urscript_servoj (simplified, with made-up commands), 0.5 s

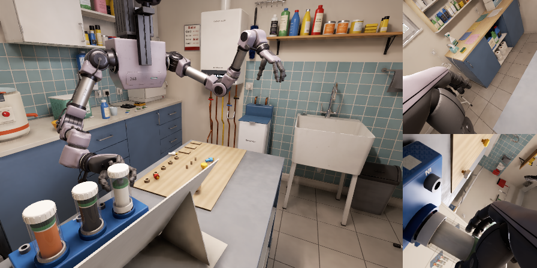R joints 7 30 93 93 -35 -146, 625 -345 136, 98 -9 -15, 9 100 0, 51, tips 15 14 124, 23 80 125, 5 80 125, -12 43 56, -28 40 51. L joints 57 26 95 27 -115 2, 592 425 424, 0 0 -100, -100 0 0, 96, tips 15 12 123, 26 -105 124, 5 -106 125, -16 -106 122, -40 -102 103. Torso joints 795. Base. Camera 1208 -492 496, -74 59 -33, 62 78 1
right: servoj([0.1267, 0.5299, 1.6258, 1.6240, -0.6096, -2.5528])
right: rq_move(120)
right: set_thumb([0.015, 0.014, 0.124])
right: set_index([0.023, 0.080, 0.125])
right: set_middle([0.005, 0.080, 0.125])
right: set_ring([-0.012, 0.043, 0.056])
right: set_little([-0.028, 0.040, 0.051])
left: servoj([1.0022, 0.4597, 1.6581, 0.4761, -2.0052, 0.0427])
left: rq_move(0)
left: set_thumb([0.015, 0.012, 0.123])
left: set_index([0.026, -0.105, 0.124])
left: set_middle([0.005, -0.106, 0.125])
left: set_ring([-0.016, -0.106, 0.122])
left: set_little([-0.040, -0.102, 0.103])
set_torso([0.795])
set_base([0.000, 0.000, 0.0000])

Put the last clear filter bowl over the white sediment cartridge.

right: servoj([0.1267, 0.5247, 1.6086, 1.6485, -0.6097, -2.5870])
right: rq_move(160)
right: set_thumb([0.018, 0.047, 0.116])
right: set_index([0.022, 0.063, 0.122])
right: set_middle([0.005, 0.063, 0.120])
set_base([0.000, 0.000, 0.0001])
